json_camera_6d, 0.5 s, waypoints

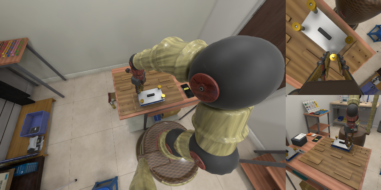R -28 -37 763, 0 48 88, -52 75 -41, 25. Camera 760, 0 -47 -88
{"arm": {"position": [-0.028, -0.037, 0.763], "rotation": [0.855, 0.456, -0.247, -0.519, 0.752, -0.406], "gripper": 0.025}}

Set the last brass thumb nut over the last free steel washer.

{"arm": {"position": [-0.028, -0.037, 0.762], "rotation": [0.656, 0.664, -0.360, -0.755, 0.577, -0.312], "gripper": 0.040}}
